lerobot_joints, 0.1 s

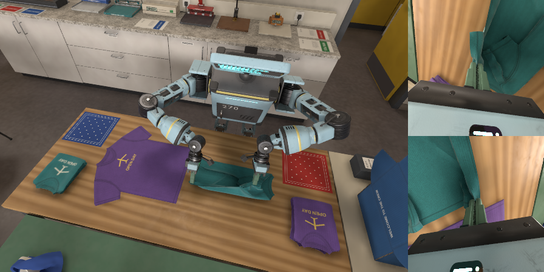R joints 119 41 -107 114 57 -70 -8, 540 -174 850, 44 -1 -90, 90 -1 44, 2. L joints 137 33 -116 117 74 -67 4, 513 132 908, 38 0 -92, -92 -10 -38, 3. Torso joints 391. Base. Camera 1129 -28 1865, -66 -11 -74, -20 98 4
{"right_j1.pos": 119.3, "right_j2.pos": 41.0, "right_j3.pos": -106.8, "right_j4.pos": 114.1, "right_j5.pos": 57.4, "right_j6.pos": -69.8, "right_j7.pos": -7.6, "right_grip.pos": 2, "left_j1.pos": 136.6, "left_j2.pos": 33.2, "left_j3.pos": -115.6, "left_j4.pos": 117.0, "left_j5.pos": 73.6, "left_j6.pos": -67.0, "left_j7.pos": 3.6, "left_grip.pos": 3, "t1.pos": 391.2, "forward.pos": 0.0, "left.pos": 0.0, "turn_left.pos": 0.0}

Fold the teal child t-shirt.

{"right_j1.pos": 118.4, "right_j2.pos": 42.1, "right_j3.pos": -107.7, "right_j4.pos": 118.3, "right_j5.pos": 50.4, "right_j6.pos": -70.7, "right_j7.pos": -2.7, "right_grip.pos": 0, "left_j1.pos": 136.4, "left_j2.pos": 33.8, "left_j3.pos": -117.5, "left_j4.pos": 125.0, "left_j5.pos": 65.2, "left_j6.pos": -68.6, "left_j7.pos": 19.8, "left_grip.pos": 1, "t1.pos": 389.2, "forward.pos": -0.1, "left.pos": 0.0, "turn_left.pos": 0.0}
